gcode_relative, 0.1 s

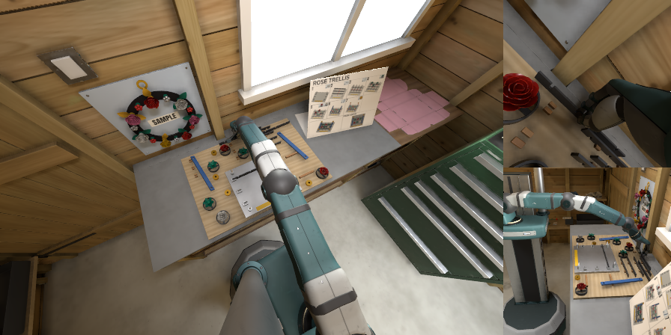R 167 785 831, 11 0 -99, 0 100 0, 0, tips 15 40 124, 24 54 125, 7 54 125. Base. Head 63 63. Camera -31 230 1585, 21 41 -89, 89 -45 0

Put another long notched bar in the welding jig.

G91 G1 X0.0 Y-3.3 Z14.7
